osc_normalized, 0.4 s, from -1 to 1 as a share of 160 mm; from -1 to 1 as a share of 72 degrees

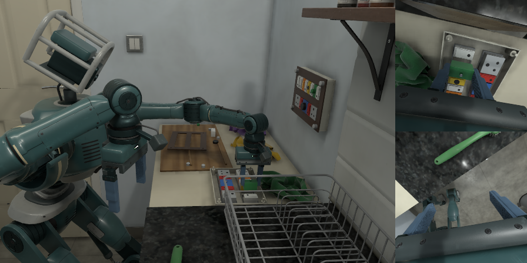R 382 -298 249, 0 0 -100, 0 -100 0, 110. L 601 131 76, 0 0 -100, -95 -31 0, 43. Base. Camera 684 -830 617, -25 90 -36, 96 28 2

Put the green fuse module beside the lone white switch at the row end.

[0.000, 0.000, 0.000, 0.000, 0.000, 0.000, -1.00, -0.001, -0.003, -0.211, 0.000, 0.000, 0.000, 0.40, 0.000, 0.000, 0.000]
